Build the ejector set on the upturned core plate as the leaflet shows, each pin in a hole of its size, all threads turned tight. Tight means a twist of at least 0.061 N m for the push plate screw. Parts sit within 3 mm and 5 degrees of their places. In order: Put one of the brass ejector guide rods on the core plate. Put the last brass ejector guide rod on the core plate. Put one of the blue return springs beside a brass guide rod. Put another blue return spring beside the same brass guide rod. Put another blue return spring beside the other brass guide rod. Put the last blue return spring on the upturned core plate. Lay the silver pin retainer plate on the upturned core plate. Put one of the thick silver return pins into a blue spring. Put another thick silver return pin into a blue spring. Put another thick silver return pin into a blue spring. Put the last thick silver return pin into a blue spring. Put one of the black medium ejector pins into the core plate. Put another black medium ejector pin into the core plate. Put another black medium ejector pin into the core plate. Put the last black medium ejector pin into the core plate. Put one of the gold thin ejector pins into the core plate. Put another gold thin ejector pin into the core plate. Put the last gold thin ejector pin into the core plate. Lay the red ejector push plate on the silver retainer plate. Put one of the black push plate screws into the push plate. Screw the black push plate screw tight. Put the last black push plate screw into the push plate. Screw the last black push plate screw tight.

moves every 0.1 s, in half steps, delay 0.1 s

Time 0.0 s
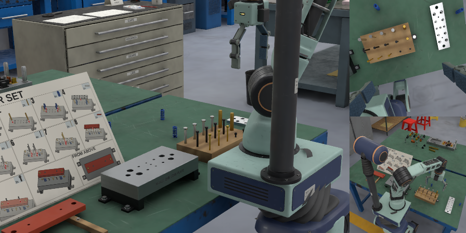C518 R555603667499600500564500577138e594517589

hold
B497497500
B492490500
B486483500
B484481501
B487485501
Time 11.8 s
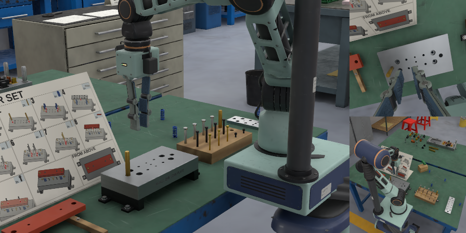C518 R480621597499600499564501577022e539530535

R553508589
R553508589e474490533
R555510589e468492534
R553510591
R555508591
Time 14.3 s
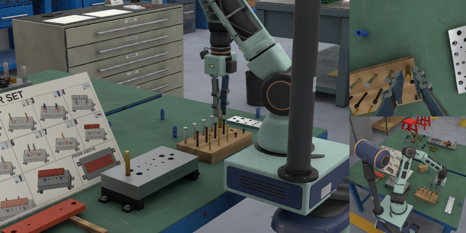C518 R535645688500600500563500577022e519530615

R500500500
hold
R500498502
R500496502500500500478
hold
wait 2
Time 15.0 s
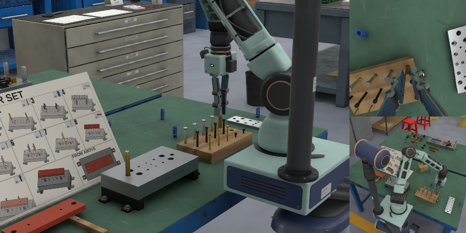C518 R535644689500600500563500577011e519530615

hold
hold
R500498500
R500488500
R500474500
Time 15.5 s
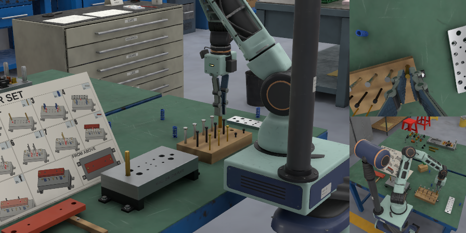C518 R535643689500600500563500577011e519530615

R500450500
R498426500e516478469
R493412488e520474457
R485412473e527468445
R475432449e531466434
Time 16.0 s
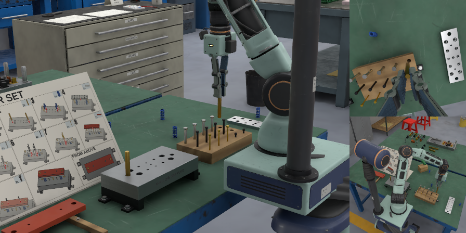C518 R534624686500600501563500577011e525523604

R464458428e534468422
R456480414e534474418
R455494410e532482422
R455498408498500500500e526488423
R455498408e514496421
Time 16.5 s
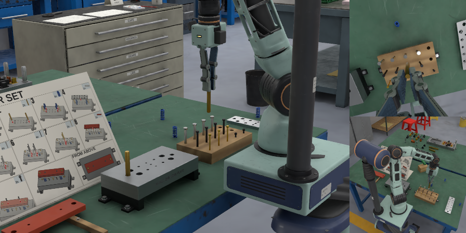C518 R522618664500600501563500577011e534516582

R455498408e502506418
R455500410e494516416
R455500410
R455498410
R455498410
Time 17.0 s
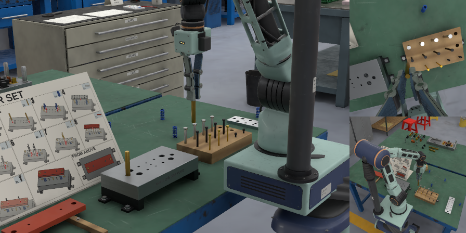C518 R510618639500600500564500577011e533521558

R455500410
R455500410
R456500414
R464510430
R475520451
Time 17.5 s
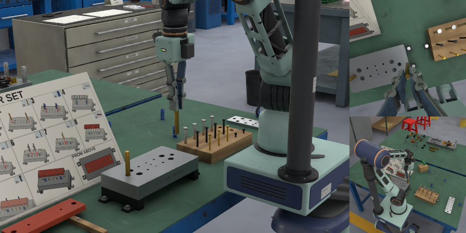C518 R499618616501600500563499577011e536529538

R485526473
R495524490500500502500
R498514498
hold
hold
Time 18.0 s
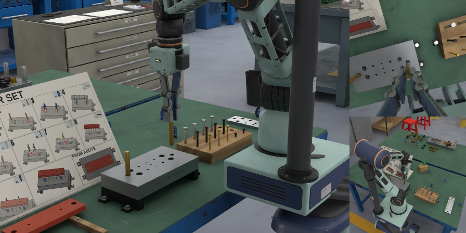C518 R497623612500600500564500577011e536530537

R500514500
R502526500
R502528500
R500522500
R500518500
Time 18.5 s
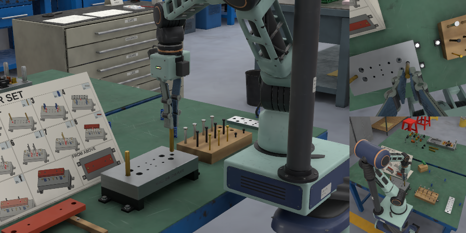C518 R497629612500600500564500577011e535530538

R500516500
hold
hold
hold
R500508500
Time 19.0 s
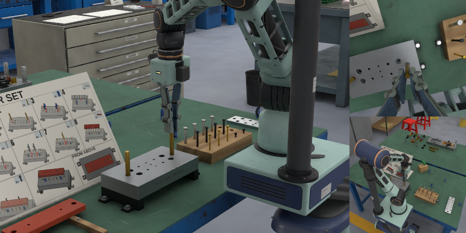C518 R497631612500600500564500577011e534530538

R500516500
R500520502
R500518502
R500510500
R500502500
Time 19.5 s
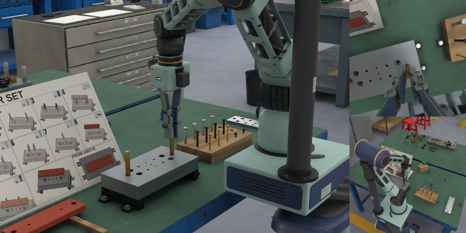C518 R497635612500600500564500577011e532530540

hold
hold
R500500500500500500511
hold
hold
R500500500
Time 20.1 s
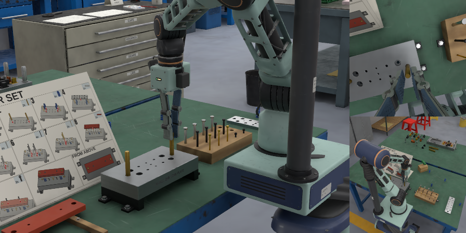C518 R497635612500600500564500577022e532530539

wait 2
R500494500
R500482500e502504492
R500462508
R501444522500496500500
R501450550500492500500
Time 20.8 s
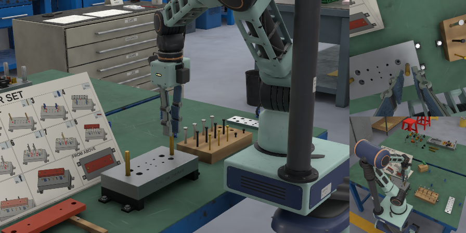C518 R497629613500600500563500577022e534530539

R502480578500488498500
R501510596500484498510
R503526602500484500500e457478602
R505532600500484500500e455490598
R503534598502484500500e453502594
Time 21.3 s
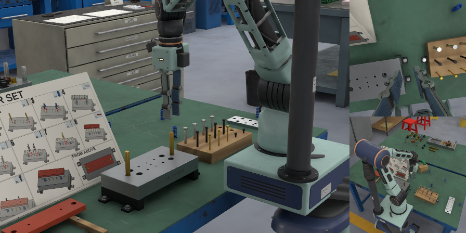C518 R498628636500600499553501585032e524524564

R501534598502484500500e451510588
R503534598502484500500e449520585
R503534598502484502500e453528586
R503534598502484502500e457532586
R503534598502484500500e461536586
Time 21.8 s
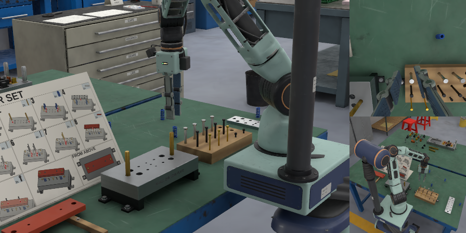C518 R498637663500600499539501592032e511530589

R501536598502484500500e467540586
R501540592502484502500e472542583
R502544578502486502500e478542573
R501542556502490500500
R501536526
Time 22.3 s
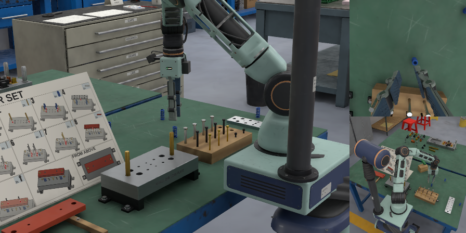C518 R499646685500600499527501596032e505539607

R500524506
R498510500502500502500
hold
hold
hold
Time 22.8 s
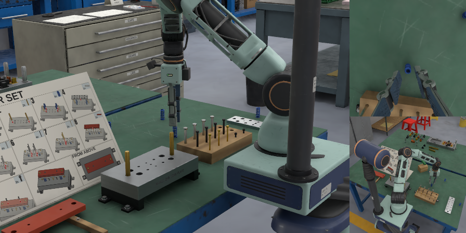C518 R499651689500600500525500597032e503542611

R500508500
R498518502
R498530502
R498536500
R500532500
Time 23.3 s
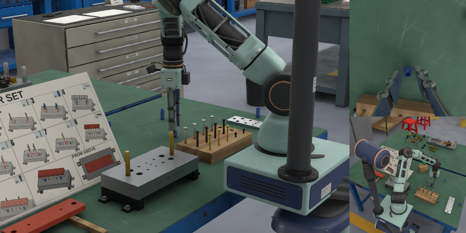C518 R498657689500600500525500597032e502545613

R500522500
R500512500
hold
hold
R500500500500500500468
hold
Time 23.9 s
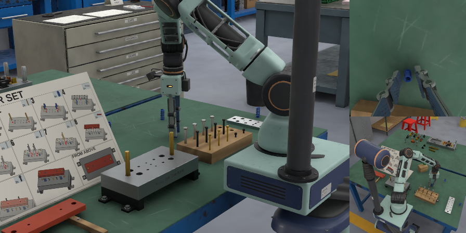C518 R498660689500600500525500597032e501546614

hold
hold
hold
hold
hold
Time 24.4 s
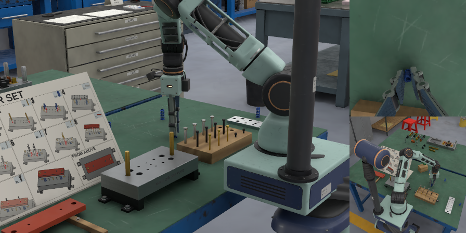C518 R498660689500600500525500597015e501546614

Re514488507
Re533472518
R502500500e543466524
Re545468528
Re545472526
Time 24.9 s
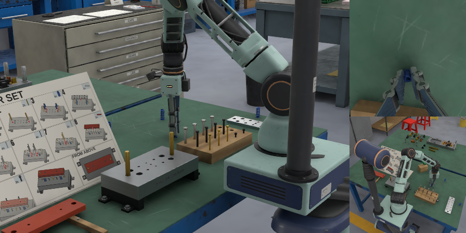C518 R498660689500600500525500597015e509540619

Re543476526
R500498498e541480522
R498486498e533480512
R497472490
R492460466
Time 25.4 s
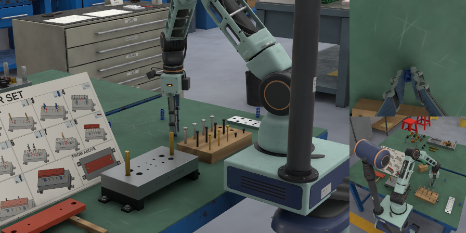C518 R498657688500600500525500597015e519534622

R487456439
R484460417
R481468403
R479472403
R479474403
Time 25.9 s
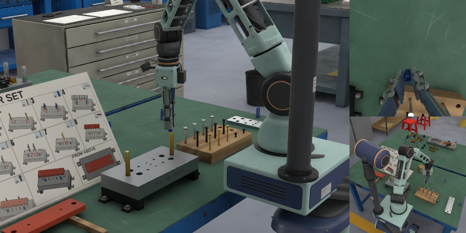C518 R493647666500600501525499597015e526523605

R479472401
R479472401
R481472403
R481472403
R479472401
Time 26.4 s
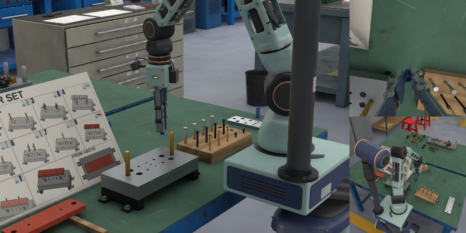C518 R488639639500600500525500597015e538515592

R479472401
R479472403
R479472403500500500500
R479472403
R481472401
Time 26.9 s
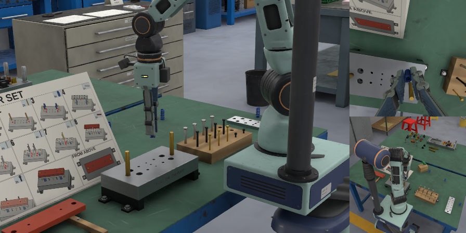C518 R483632612500600501525499597015e550511586

R479472401
R479476403
R481486407
R484500421
R487518441
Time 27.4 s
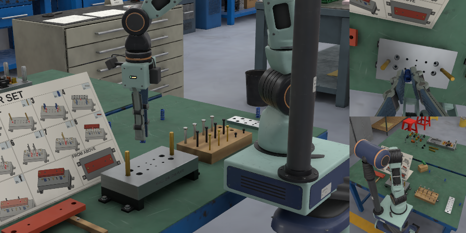C518 R478627586500600501525499597015e552511583

R492534466
R497542482
R498542492e475508483
R500538498
R500528498
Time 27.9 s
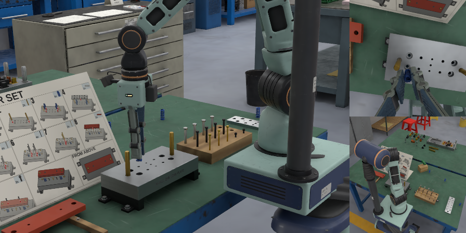C518 R476637581500600500525500597015e545513579

R500514502
hold
hold
R502506498
R504514496
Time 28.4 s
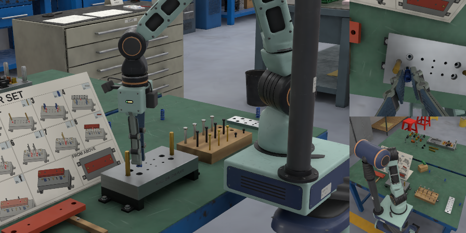C518 R476640581500600500525500597015e543513578

R502516498
R500514500
R498512502
R498510502
R498508500
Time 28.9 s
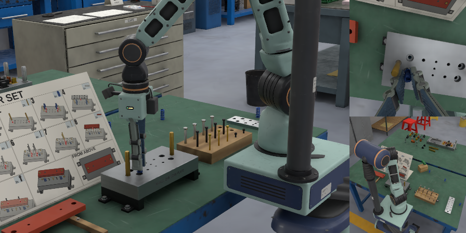C518 R476643581500600500525500597015e541514577

R500508498
hold
hold
hold
R500502500
R500504500500500500510
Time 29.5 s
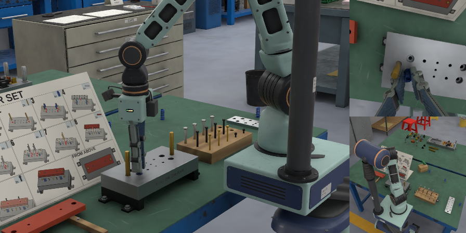C518 R476645581500600500525500597015e540514577

R500504500500500500508
hold
hold
R500498500
R500486500
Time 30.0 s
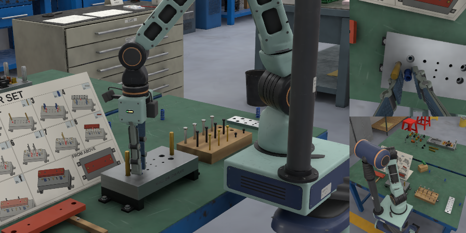C518 R476645581500600500525500597023e540515577

R500470500
R500444500
R500422504
R499412518500506500500
R498420540500514498500
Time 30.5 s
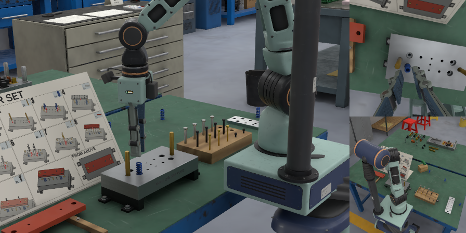C518 R476629582499600500527500596023e551511581

R496456572500526498500
R495498596500534498500
R494518606500538498500
R494520608500538500500
R496522606502538500500
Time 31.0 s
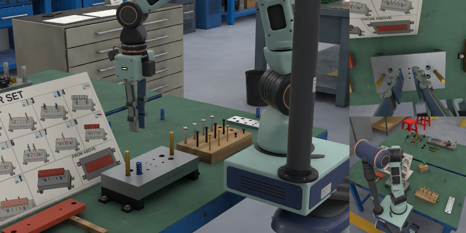C518 R475626607500600499554501584023e547512584

R496522606502538500500
R494520606502538500500
R494520608502536500500e441520511
R494520606502536500500
R495520604502536502500
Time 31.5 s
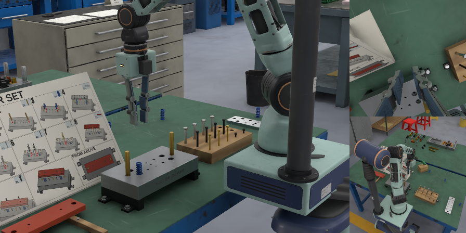C518 R473631636501600499580500560023e531517588

R496522606502538502500
R494522606502538500500
R485522603502538500500
R477520603502538500500
R469520599502538500500
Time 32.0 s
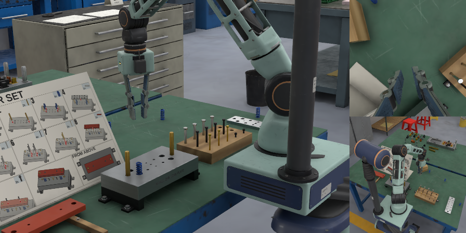C518 R470637665501600499596500528023e515529601

R459522594502536502500
R447522589502536502500
R437520587502536502509e447582557
R432520583502534502500
R432522577502532500500
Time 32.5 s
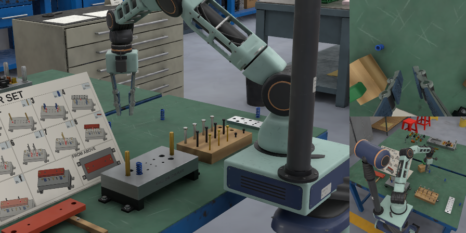C518 R455642689501600499600499494032e500550618

R436526571502530502500
R447532557502526502500
R468532534502516502500
R485530513
R494514502
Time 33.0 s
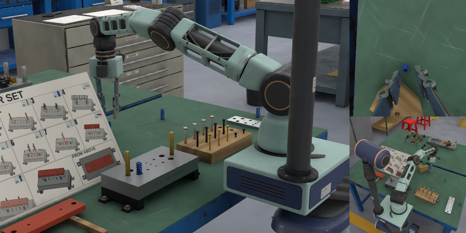C518 R444650702501600499597499475032e497571633

R498504500502500502500
hold
hold
R498508502
R498518504
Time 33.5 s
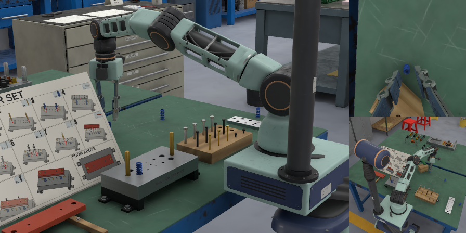C518 R444651702500600500597500475032e497571633

R500530504
R500536502
R500532500
R500522500
hold
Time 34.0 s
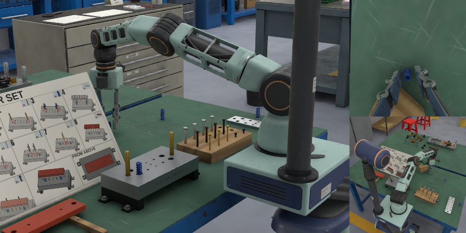C518 R444659702500600500597500475032e496574634

R500504500
hold
hold
R500500498500500500468
hold
hold
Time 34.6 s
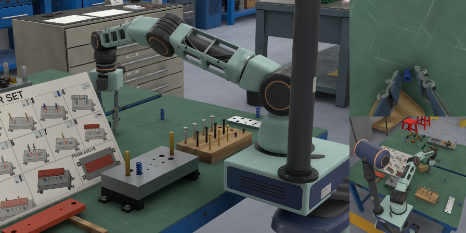C518 R444660702500600500597500475022e496574633

hold
hold
hold
R500498500
R502486498
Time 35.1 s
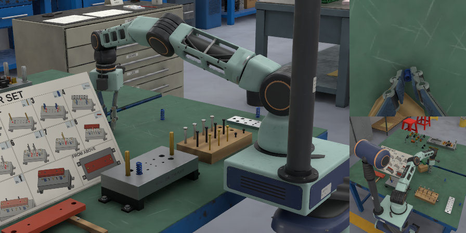C518 R444660702500600500597500475015e496574633

R507474490500498500500
R520472463500492500500
R535474436500488500500
R546476416500486500500e504406414
R555478409500484498500
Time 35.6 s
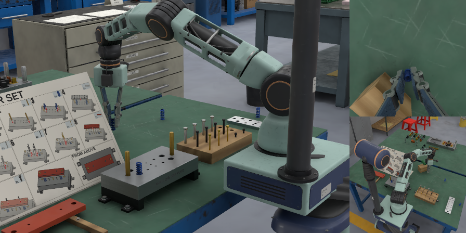C518 R451653690498600500598502483015e497556619

R555480409498482496500
R555478409498482496500
R555480407498484498500
R553480409498484498500
R547480406498482498500
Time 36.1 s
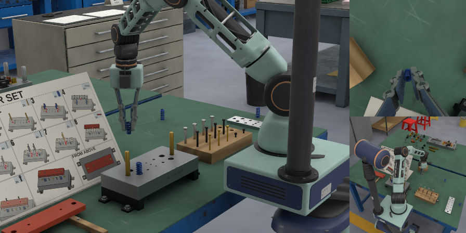C518 R466648664499600500600501499015e508534600

R539478404498482498500
R531478399500482498500
R523478395500482498500e553458443
R512480394498482498500
R501480396498484498500
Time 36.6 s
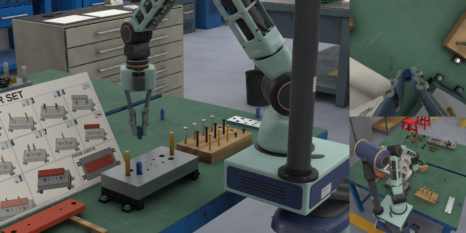C518 R474642636499600500599501516015e523521585

R496480394498484498500
R491480395498484498500
R489480395500482498500
R489480395500482500500
R492480393498484500500
